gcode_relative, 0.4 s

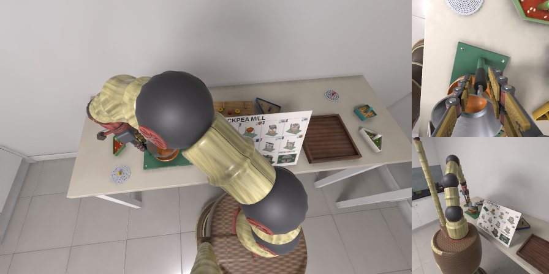R 392 466 139, 3 -13 -99, 92 38 -2, 31. Camera 39 195 871, 46 -3 -89, -5 -100 0

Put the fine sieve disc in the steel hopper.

G91 G1 X0.1 Y0.3 Z34.6
